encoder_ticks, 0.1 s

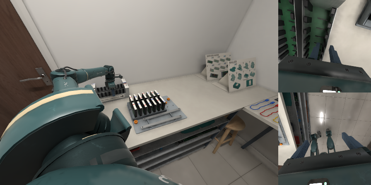R joints 114 37 -91 107 -67 97 -108, 398 -124 313, 0 0 -100, 0 -100 0, 110. L joints 116 98 -128 66 -88 77 -47, 274 704 73, 0 0 -100, -28 -96 0, 32. Torso joints 394. Base. Head 54 36. Camera 81 71 538, 48 65 -59, 81 -59 0
3347,2469,1016,3270,1282,3155,816,110,3365,3159,590,2799,1050,2928,1516,32,394,0,0,2048,2662,2458

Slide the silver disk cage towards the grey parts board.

3346,2469,1015,3271,1281,3153,816,110,3296,3141,594,2788,1095,2876,1510,32,395,0,0,2048,2660,2458
